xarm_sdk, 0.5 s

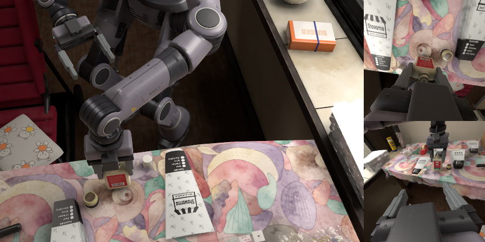R 395 183 155, 29 86 -41, 95 -32 0, 94. L 563 395 80, 0 -1 -100, 70 -71 1, 57. Camera 811 748 833, -48 -33 -81, -58 81 1
right.set_servo_cartesian([394.8, 182.9, 154.8, 179.8, -65.7, 71.3])
right.set_gripper_position(847)
left.set_servo_cartesian([563.0, 395.1, 80.3, 179.5, 0.1, 44.8])
left.set_gripper_position(519)

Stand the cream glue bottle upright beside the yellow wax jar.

right.set_servo_cartesian([394.8, 182.9, 154.7, 179.8, -65.7, 71.4])
left.set_servo_cartesian([565.3, 396.2, 72.1, 179.4, -0.1, 44.6])
left.set_gripper_position(430)
